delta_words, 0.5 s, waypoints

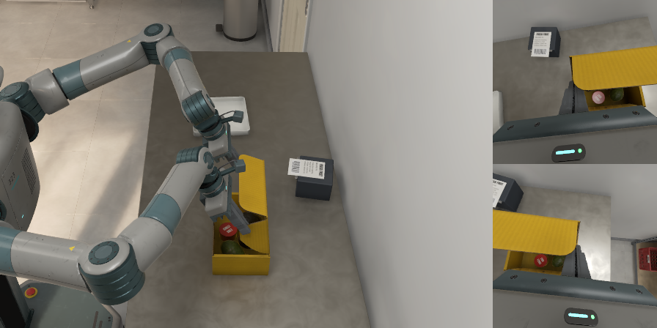R 42 1126 936, 48 88 -1, -1 0 -100, 2. L 37 1126 1147, 48 88 3, 5 0 -100, 2. Base. Camera 1316, 3 69 72, 100 -4 0

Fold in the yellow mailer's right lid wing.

R left 47 down 57 near 1 tipaway 2 cw 1 tipright 33 close 2 L left 47 down 57 near 3 ccw 1 tipright 32 close 2 B500500500
